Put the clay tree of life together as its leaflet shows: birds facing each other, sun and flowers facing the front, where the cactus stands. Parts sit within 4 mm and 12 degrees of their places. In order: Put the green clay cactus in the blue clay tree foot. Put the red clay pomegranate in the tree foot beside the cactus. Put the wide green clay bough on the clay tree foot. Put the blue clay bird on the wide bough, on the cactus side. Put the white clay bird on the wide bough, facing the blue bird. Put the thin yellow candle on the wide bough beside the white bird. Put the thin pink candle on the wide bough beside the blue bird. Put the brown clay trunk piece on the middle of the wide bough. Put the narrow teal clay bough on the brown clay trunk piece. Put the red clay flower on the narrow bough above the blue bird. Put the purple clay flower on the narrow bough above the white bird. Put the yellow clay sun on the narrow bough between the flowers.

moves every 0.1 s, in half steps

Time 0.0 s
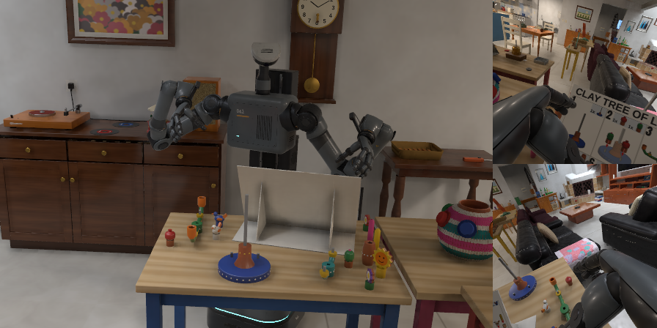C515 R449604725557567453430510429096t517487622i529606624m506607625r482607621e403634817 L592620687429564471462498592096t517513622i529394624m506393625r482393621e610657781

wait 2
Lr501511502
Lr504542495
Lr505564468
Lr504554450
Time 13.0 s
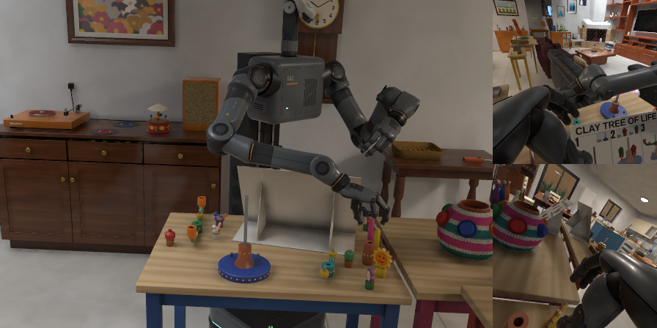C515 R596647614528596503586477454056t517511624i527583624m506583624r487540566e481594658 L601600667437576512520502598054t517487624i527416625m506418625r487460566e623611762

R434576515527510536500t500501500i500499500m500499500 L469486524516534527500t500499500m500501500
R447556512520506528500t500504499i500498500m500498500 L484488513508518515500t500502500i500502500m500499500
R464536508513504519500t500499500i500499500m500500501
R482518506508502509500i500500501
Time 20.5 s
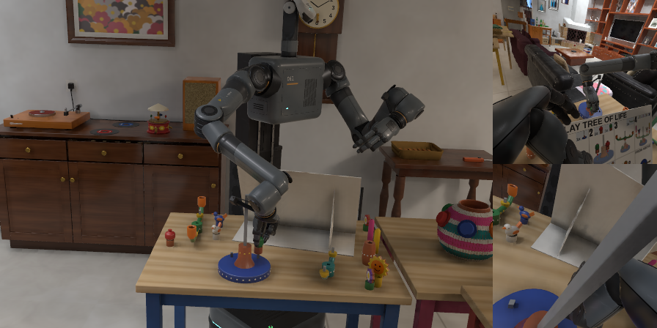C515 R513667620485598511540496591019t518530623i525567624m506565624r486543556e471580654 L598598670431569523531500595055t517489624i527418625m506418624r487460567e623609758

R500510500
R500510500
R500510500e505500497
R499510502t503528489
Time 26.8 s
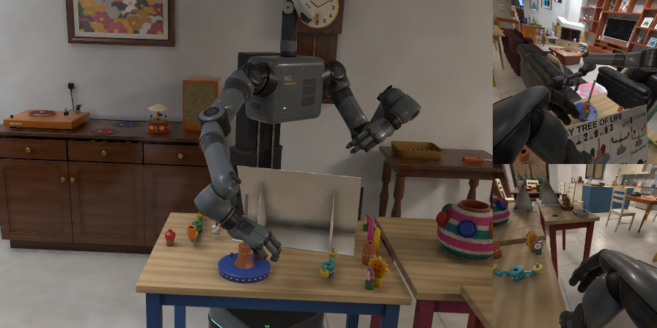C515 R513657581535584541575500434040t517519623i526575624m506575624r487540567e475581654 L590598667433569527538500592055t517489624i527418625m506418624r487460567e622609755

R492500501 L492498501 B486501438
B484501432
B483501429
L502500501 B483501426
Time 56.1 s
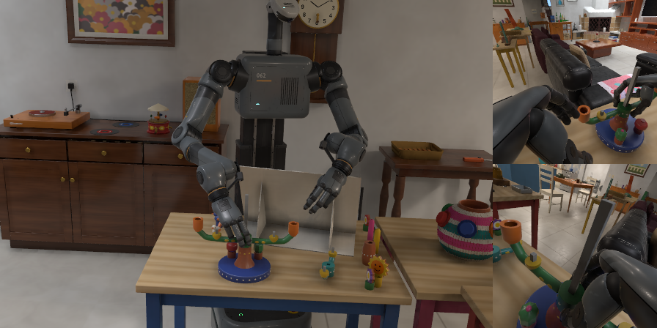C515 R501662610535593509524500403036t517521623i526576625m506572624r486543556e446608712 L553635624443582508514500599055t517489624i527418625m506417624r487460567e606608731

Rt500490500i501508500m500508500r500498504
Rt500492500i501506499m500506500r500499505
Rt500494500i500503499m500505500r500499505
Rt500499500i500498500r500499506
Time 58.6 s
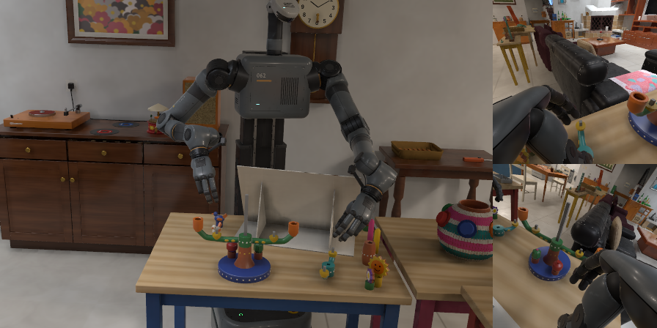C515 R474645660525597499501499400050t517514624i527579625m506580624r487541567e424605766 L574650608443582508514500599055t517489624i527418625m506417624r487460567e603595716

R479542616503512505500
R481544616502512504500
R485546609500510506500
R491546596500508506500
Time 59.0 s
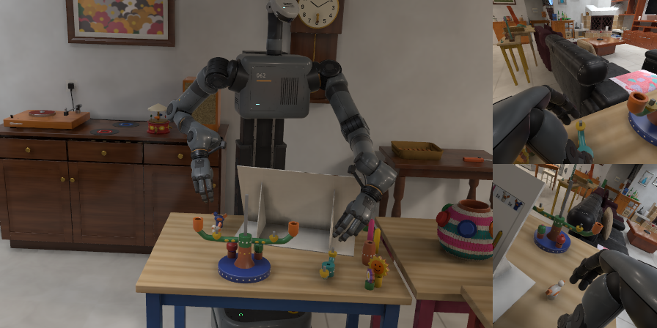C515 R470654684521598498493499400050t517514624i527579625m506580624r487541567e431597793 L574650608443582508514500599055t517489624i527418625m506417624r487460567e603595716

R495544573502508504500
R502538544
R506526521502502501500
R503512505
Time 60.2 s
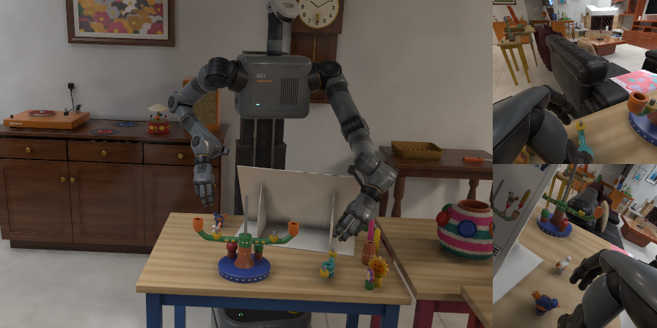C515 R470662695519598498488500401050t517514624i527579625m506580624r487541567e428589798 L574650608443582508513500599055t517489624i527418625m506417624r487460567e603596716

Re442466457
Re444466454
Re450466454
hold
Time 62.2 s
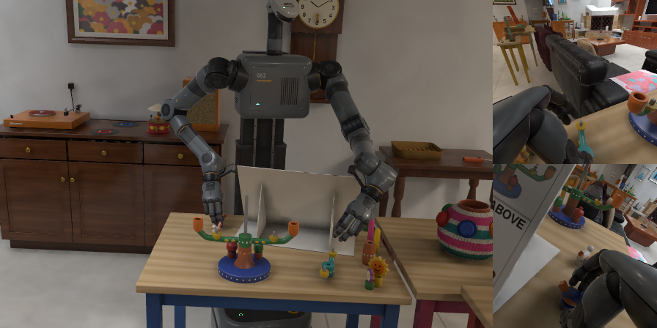C515 R479679695519598498489500401040t517519623i526575624m506575624r487540566e424596787 L574650608443582508513500599055t517489624i527418625m506417624r487460567e603595716

Rt500502500i500498500m500498500
Rt500508500i499492500m500492500
Rt500512500i499489500m500488500
Rt500511500i499489500m500489500
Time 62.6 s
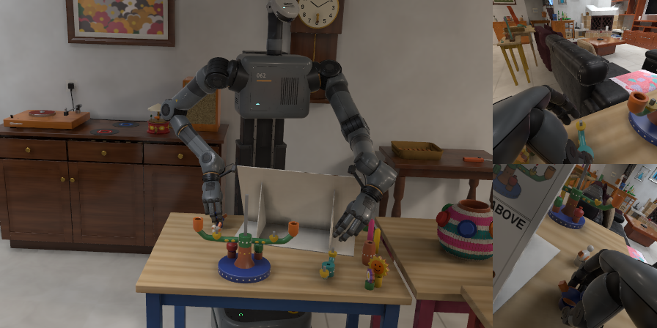C515 R479679695519598498489500401023t517527623i525567625m506566625r487540566e424596787 L574650608443582508513500599055t517489624i527418625m506417624r487460567e603595716

Rt500509500i500495500m500495500
Rt500497500i500498500m500495500
Rt501509497i500494498m500495498r500500499
Rt503522492i499488496m500489495r500500497
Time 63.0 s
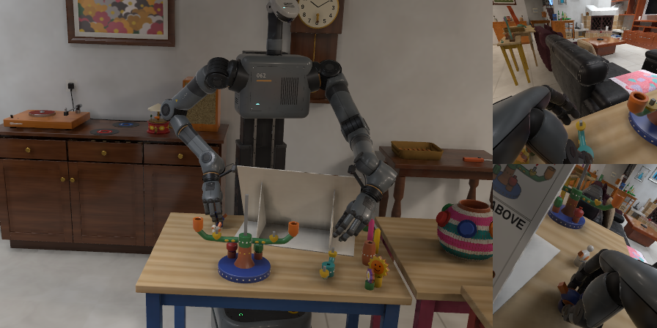C515 R479678695519598498489500401018t517528623i525563624m506562625r487540566e424596787 L574650608443582508513500599055t517489624i527418625m506417624r487460567e603595716

Rt504533486i499484494m500486493
R500500500r500500497
Rt503531487i499483494m500485493r500500497
Rt504529488m500484492
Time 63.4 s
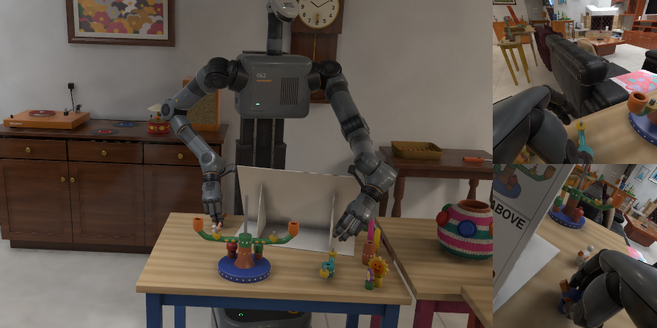C515 R479679695519598498489500401015t517532622i525563624m506562625r487540562e424596787 L574650608443582508513500599055t517489624i527418625m506417624r487460567e603595716

Ri499482494r500500497
Rt504529488r500500497
hold
Rt504528489i499483494m500485493r500501497
R500502500t504527489
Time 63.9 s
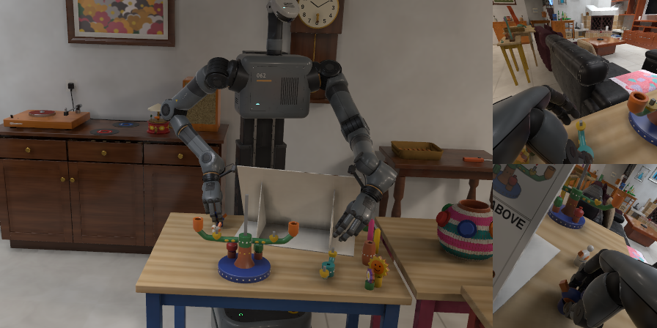C515 R479679695519598498489500401015t517532622i525563625m506562625r487541558e424596787 L574650608443582508513500599055t517489624i527418625m506417624r487460567e603595716

Rt503526490i499484494e491498492
Rm500486493r500501499
hold
Rt503525490r500501499
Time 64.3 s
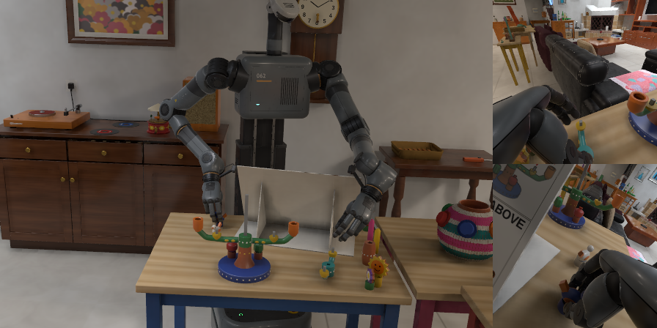C515 R479679695519598498489500401015t517531622i525563625m506562624r487542557e423595786 L574650608443582508513500599055t517489624i527418625m506417624r487460567e603596716

R499492502t504528488i499483493m500484492
R499476502t504529488
R499454492
R498430475500498500500i499482494
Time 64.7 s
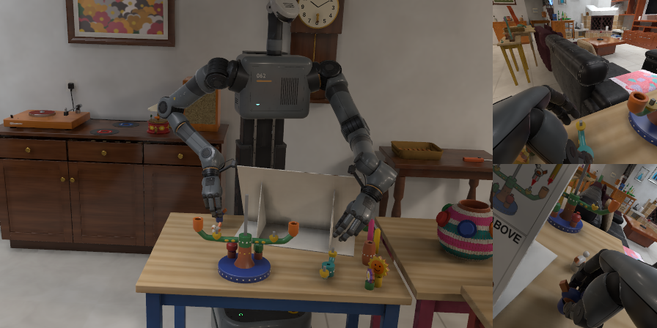C515 R478672694519598498489500401015t517531622i525563624m506562624r486543556e421593785 L574650608443582508513500599055t517489624i527418625m506417624r487460567e603596716

R497414455
R497410434502498501500
R500412418e460486415
R502414409500498500500e466488405
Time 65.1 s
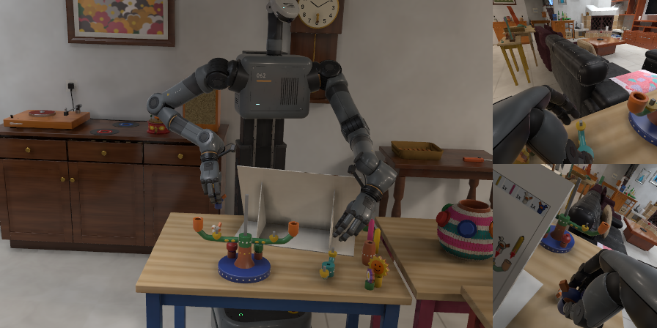C515 R478653679519598498490500400015t517531622i525563625m506562624r486543556e413589772 L574650608443582508513500599055t517489624i527418625m506417624r487460567e603596716

R506416407500496500500
R509416407
R512418407
R517420407500498500500
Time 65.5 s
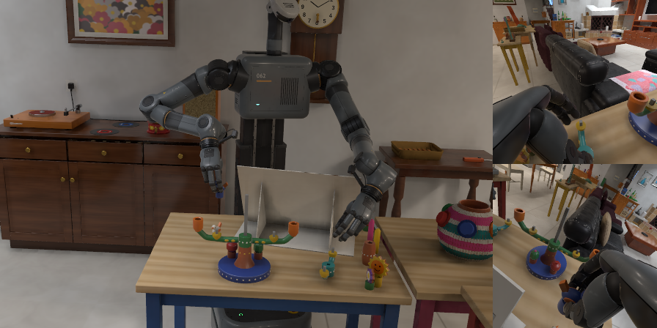C515 R480636658519598499492501400015t517531622i525563625m506562624r486543556e409588752 L574650608443582508513500599055t517489624i527418625m506417624r487460567e603596716

R523422406
R527424404e518496397
R533426407498498499500e527492396
R540428408
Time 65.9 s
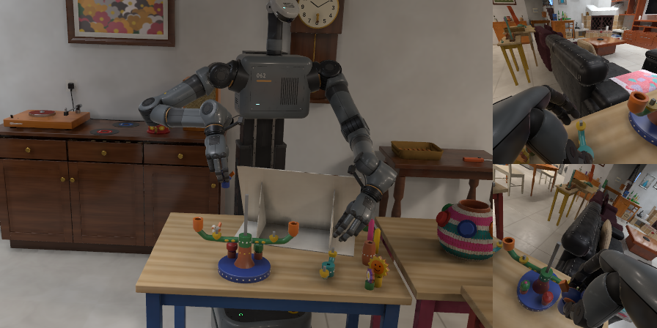C515 R486620638519598499493501400015t517531622i525563625m506562624r486543556e413587729 L574650608443582508513500599055t517489624i527418625m506417624r487460567e603596716

R550434408499498502500
R562442410499498502500
R576456415498498499500
R589476421498498499500
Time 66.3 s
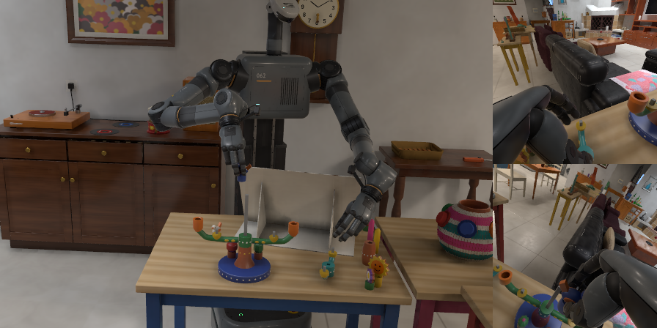C515 R500610619519598500495501400015t517531622i525563625m506562624r486543556e426586707 L574650608443582508513500599055t517489624i527418625m506417624r487460567e603596716

R596508435
R596542453497498500500
R583576471
R564598484
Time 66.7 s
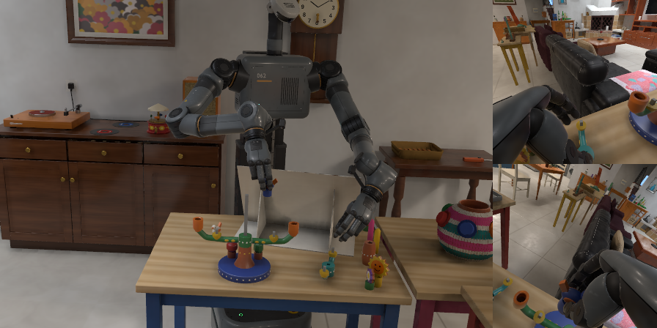C515 R519620610518598500496501400015t517531622i525563625m506562624r486543556e443590695 L574650608443582508513500599055t517489624i527418625m506417624r487460567e603596716

R544608495497498497500
R526608501e521532515
R511590502
R504566501
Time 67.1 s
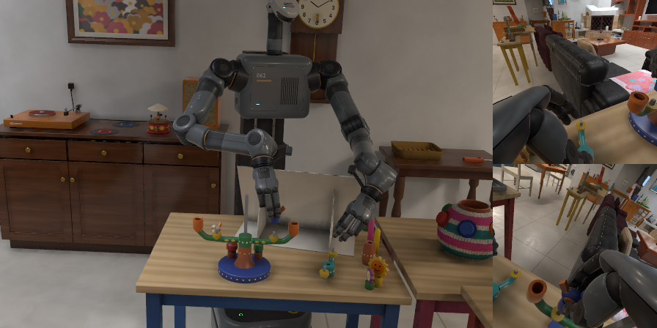C515 R524640609519598500497500400015t517531622i525563625m506562624r486543556e450596697 L574650608443582508513500599055t517489624i527418625m506417624r487460567e603595716

R503540503
R500516503
hold
hold
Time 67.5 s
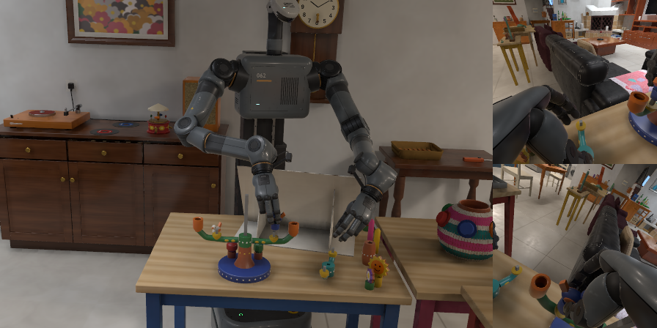C515 R524644609519598499497500400015t517531622i525563625m506562624r486543556e450598698 L574650608443582508513500599055t517489624i527418625m506417624r487460567e603595716

hold
R500502500496500502500
R498506499489500504500
R499508502485502503500
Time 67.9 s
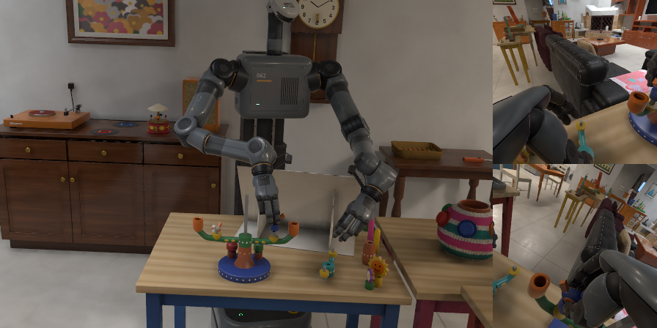C515 R524645609518598494497495400015t517531622i525563625m506562624r486543556e450598699 L574650608443582508513500599055t517489624i527418625m506417624r487460567e603595716

R499508502486502501500
R499510502490502502500
R497510500
R500510500
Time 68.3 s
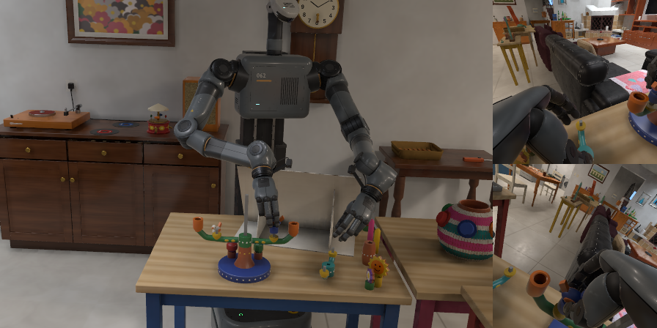C515 R524646609517598488496489401015t517531622i525563625m506562624r486543556e450601701 L574650608443582508513500599055t517489624i527418625m506417624r487460567e603595716

R500510500
R499510502
R499510502
R500510503500498500500
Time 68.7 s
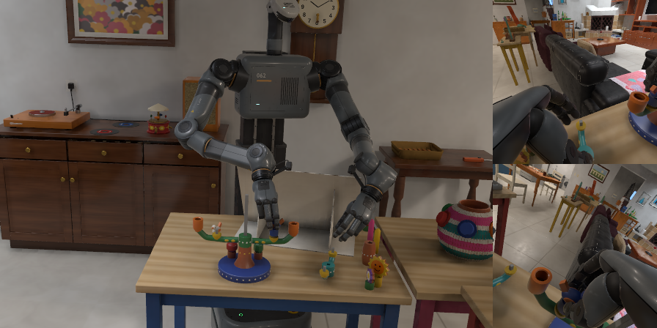C515 R524649609517598488496489401015t517531622i525563625m506562624r486543556e450601701 L574650608443582508513500599055t517489624i527418625m506417624r487460567e603595716

R500510503
R500508500
R500504500
hold
hold
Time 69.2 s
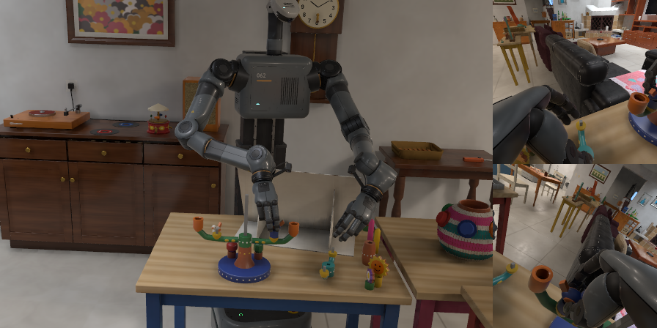C515 R524650609517598489497489401015t517531622i525563625m506562624r486543556e450602702 L574650608443582508513500599055t517489624i527418625m506417624r487460567e603595716

hold
Rt502515496i499490497m500491496
Rt499500500i500499500m500499500
Rt500499500i500501500m500501500
Rt500499500i500502500m500502500
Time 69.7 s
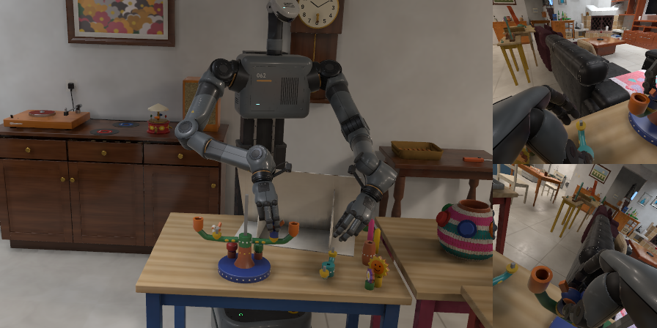C515 R524650609517598489497489401018t516529623i525565625m506563625r486543556e450602702 L574650608443582508513500599055t517489624i527418625m506417624r487460567e603595716

Rt500499500i500502500m500503500
Rt500498500i500503500m500503500
Rt500491500i501508500m500509500r500499504
Rt500489501r500499505
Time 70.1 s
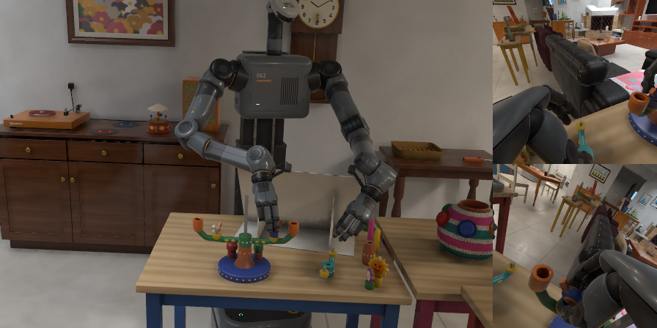C515 R524650609517598489497489401029t517525623i526570625m506569625r487542558e450602702 L574650608443582508513500599055t517489624i527418625m506417624r487460567e603595716

Rt500493501i500505500r500500506
Rt500498501r500499506
Rt500501500r500499505
Rr500499504
